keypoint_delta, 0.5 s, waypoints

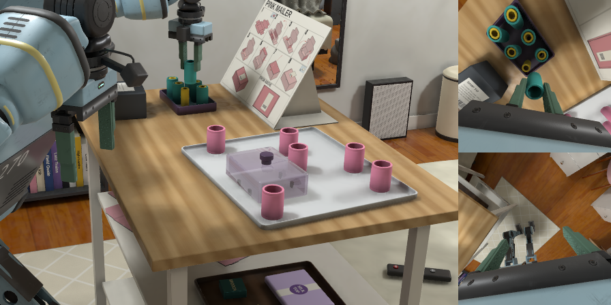R -189 409 960, 0 100 0, -28 0 -96, 110. L -93 558 1947, 1 100 0, 87 -1 -49, 32. Base. Camera 698, 1 38 92, 100 -2 0

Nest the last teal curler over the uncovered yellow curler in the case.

R500500500 L482504522496500502504499498 B500500500
